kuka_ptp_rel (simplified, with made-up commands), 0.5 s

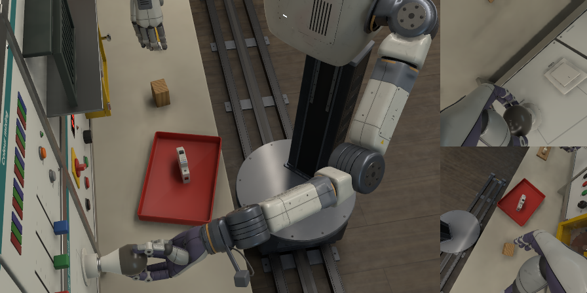R joints 4 140 -17 136 -41 44 157, 292 -326 249, -43 -19 -88, 67 59 -45, 96, tips 15 -12 123, 21 106 124, 4 106 125, -13 107 122, -28 104 102. L joints 50 11 -24 64 61 -42 140, 812 66 244, 68 -65 33, -30 17 94, 51, tips 14 -10 125, 24 -76 125, 6 -77 126, -11 -43 56, -22 -42 51. Torso joints 740. Base. Camera 1071 468 1225, -47 -36 -81, -61 79 0

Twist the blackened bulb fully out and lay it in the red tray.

R: PTP_REL {A1 -0.44, A2 -0.11, A3 0.22, A4 -0.28, A5 -0.02, A6 -0.01, A7 0.01}
L: PTP_REL {A1 1.50, A2 -3.42, A3 8.48, A4 -5.92, A5 12.31, A6 -9.70, A7 22.98}
L: GRIP(35.0)
